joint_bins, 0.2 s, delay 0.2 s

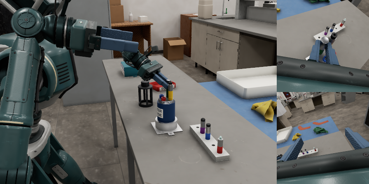R joints 14 65 55 141 -103 90 31, 343 -380 450, 98 4 -20, 3 -100 -3, 110. L joints 92 52 -99 122 -137 40 56, 509 79 185, 66 -52 -55, -62 -78 0, 16. Torso joints 407. Base. Camera 316 -991 553, 6 94 -34, 100 -8 -4

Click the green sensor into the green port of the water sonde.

128 128 129 128 129 129 128 255 129 131 130 132 129 128 128 1 128 128 128 128
